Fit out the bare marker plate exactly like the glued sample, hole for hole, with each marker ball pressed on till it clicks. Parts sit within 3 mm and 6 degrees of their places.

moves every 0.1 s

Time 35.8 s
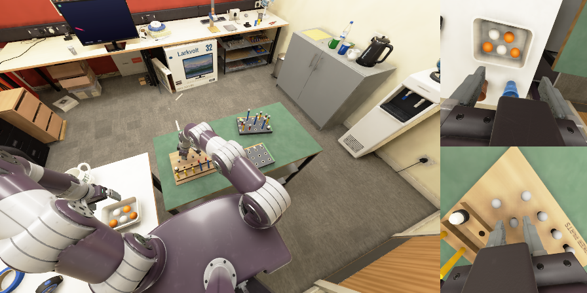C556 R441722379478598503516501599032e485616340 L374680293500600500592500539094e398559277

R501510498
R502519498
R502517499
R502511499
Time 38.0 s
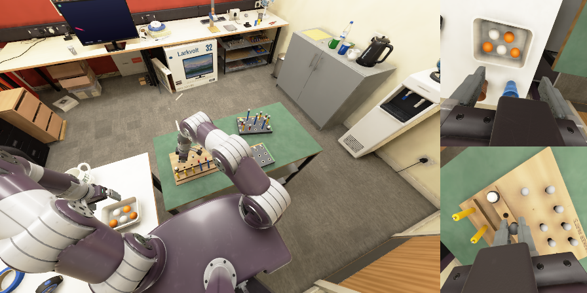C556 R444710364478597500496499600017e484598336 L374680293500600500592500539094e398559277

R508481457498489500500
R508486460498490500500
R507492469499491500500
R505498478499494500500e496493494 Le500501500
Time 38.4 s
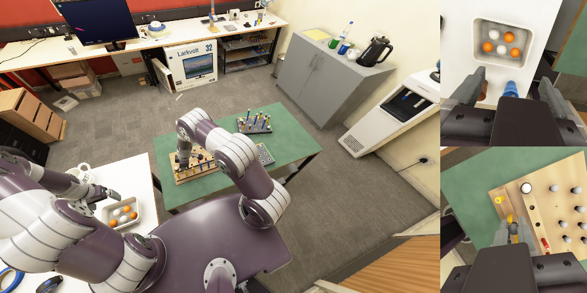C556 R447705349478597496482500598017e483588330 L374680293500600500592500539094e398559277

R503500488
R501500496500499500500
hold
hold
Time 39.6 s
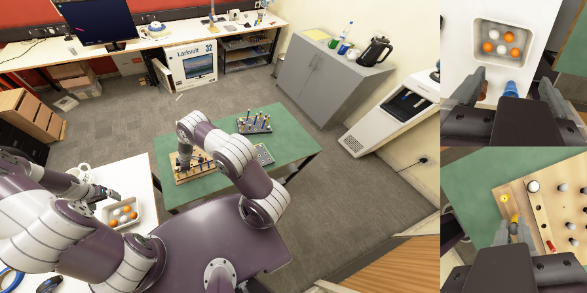C555 R447709347478597495480500598017e482591330 L373680293500600500592500539094e398559277

hold
R502498499
R502490499
R501478500
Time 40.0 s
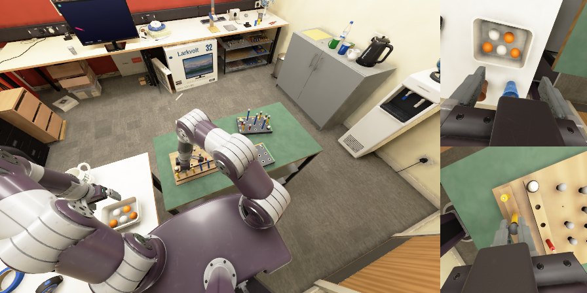C556 R448706347478597495480501598017e483589329 L374680293500600500592500539094e398559277

R503467499
R510460497
R519457496
R533466495
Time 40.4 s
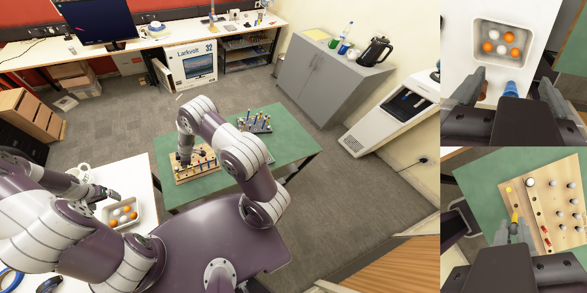C556 R451691346478597496480500598017e488574326 L374680293500600500592500539094e398559277

R545479494
R551491493
R553499492
R554504493
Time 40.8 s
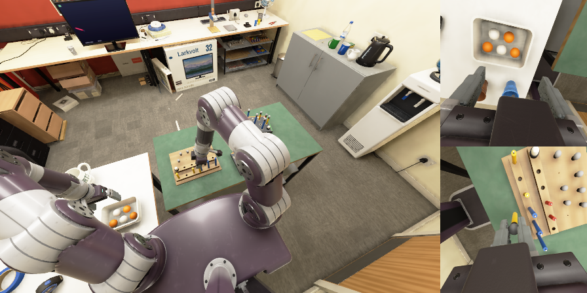C556 R474686344477597495480500598017e501566325 L373680293500600500592500539094e398559277

R554506495
R554506499
R554506502
R553506506
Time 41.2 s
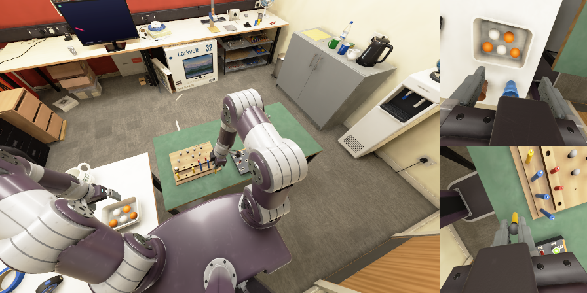C556 R497689344477597495480500598017e516567325 L373680293500600500592500539094e398559277

R552506509e532505513
R552507512e532506516
R551507515e533508515
R550508516e533510515
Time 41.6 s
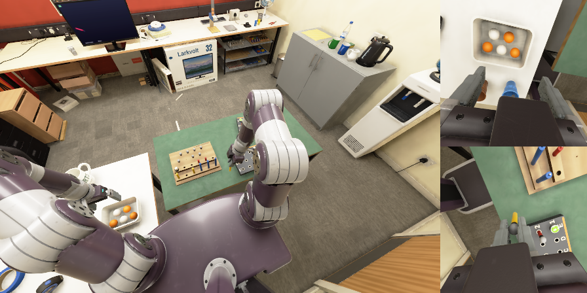C556 R519692351477597495480500598017e531570331 L373680293500600500592500539094e397559277

R549509517e532512515
R544513516e530515514
R538517514e526518514
R526518509
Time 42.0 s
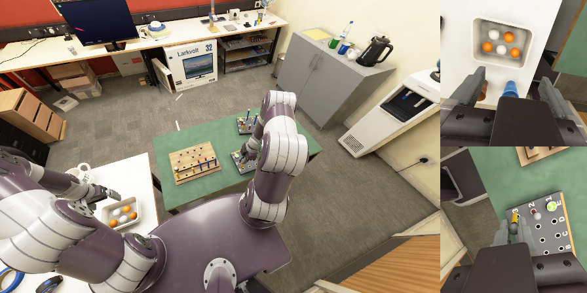C556 R536698357477597495480501598017e544576337 L373680293500600500592500539094e397559277

R515516505
R507509502
hold
hold
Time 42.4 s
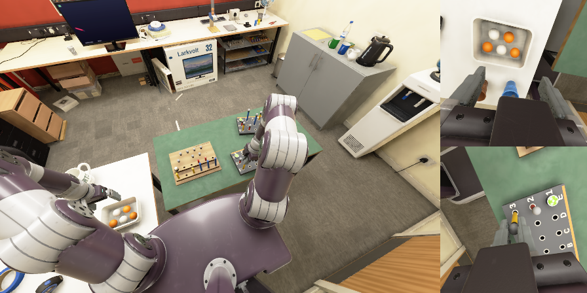C556 R538702358478597495480500598017e547580339 L373680293500600500592500539094e397559277

hold
hold
hold
R500502500
R500505500
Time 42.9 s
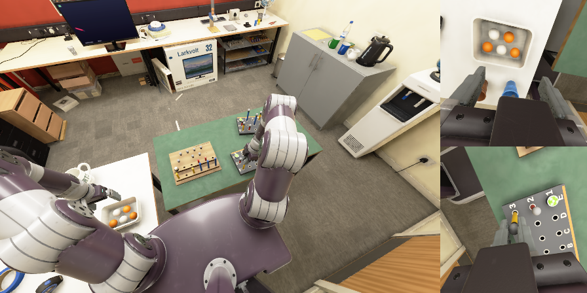C556 R538702359478597495480501598017e547581339 L373680293500600500592500539094e397559277

R500507499
R500509499
R500510499
R500510499
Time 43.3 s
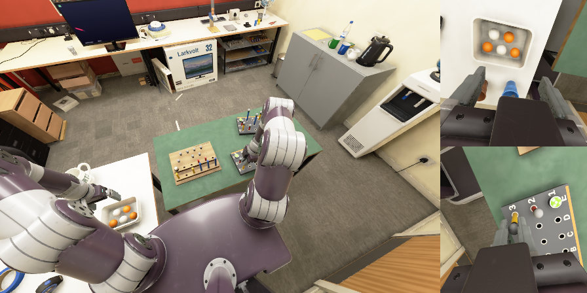C556 R538707359478597495480501598017e547585340 L373680293500600500592500539094e397559277

R500508499
R500506499
R501504499
R501501499
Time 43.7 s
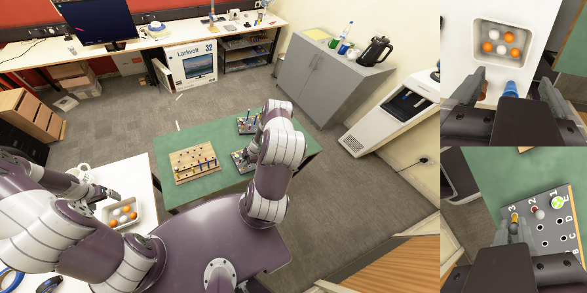C556 R538709359478597495480500598017e547587341 L373680293500600500592500539094e397559277

hold
hold
R500501499500500500515
hold
hold
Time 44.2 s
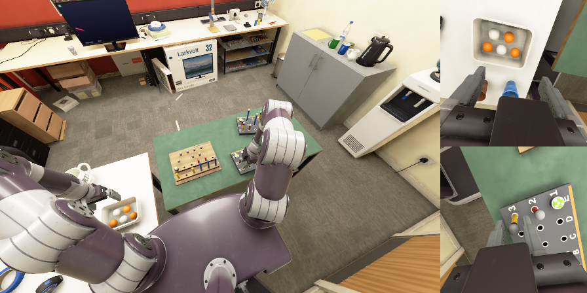C556 R538709359478597495480500598032e547588341 L373680293500600500592500539094e397559277

hold
hold
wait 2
R500492499
R500485500
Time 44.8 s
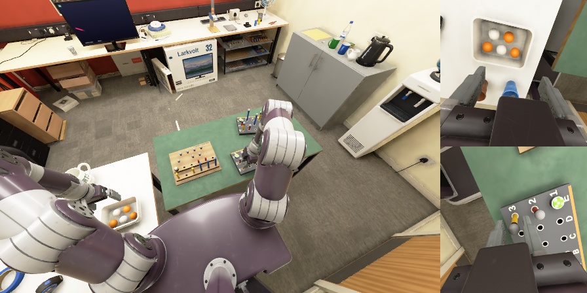C556 R538708358478597495480500598032e547586340 L373680293500600500592500539094e397559277

R495480503
R487479507
R474486516
R463495523
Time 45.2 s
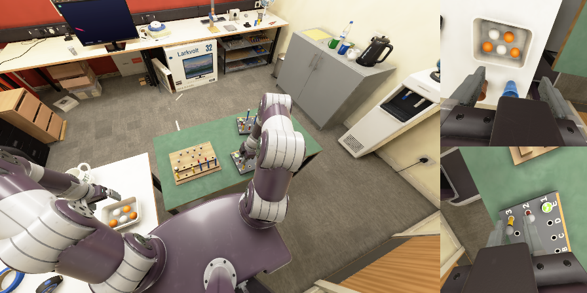C556 R534701361478597495480500598032e542580341 L373680293500600500592500539094e397559277

R458502526
R457506525
R456508523
R455508522
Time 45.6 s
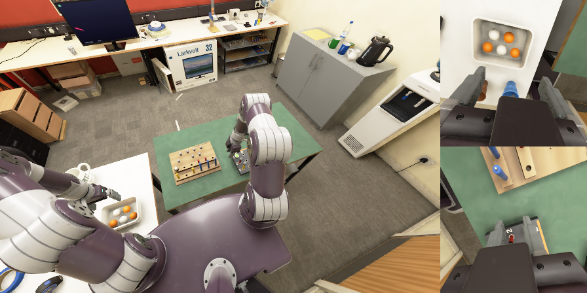C556 R513703373479598495480501598032e529585345 L373680293500600500592500539094e398559277

R454508519
R453509516
R452509513
R452509510
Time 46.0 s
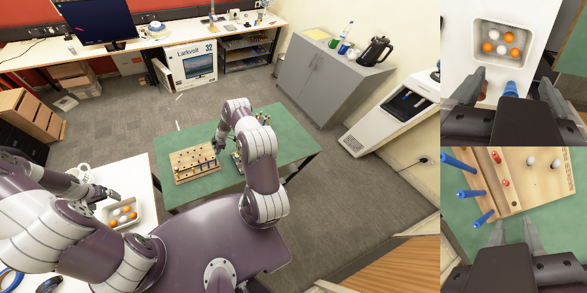C556 R492707381479598494480501598032e515593348 L373680293500600500592500539094e398559277

R451509506
R450509503
R451510501
R452512500
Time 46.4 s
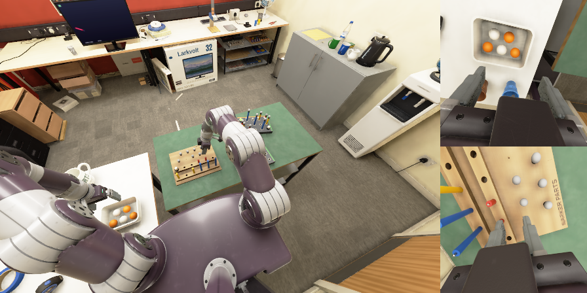C556 R470711382479598494480501598032e502601347 L374680293500600500592500539094e398559277

R456515500
R463518499500501501500
R476519499
R488517500
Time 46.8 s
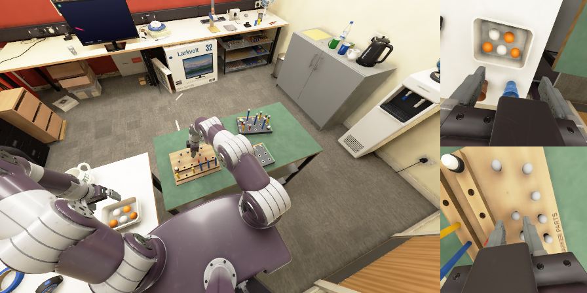C556 R455718382479598494481502598032e494614345 L374680293500600500592500539094e398559277

R496510500
hold
hold
hold
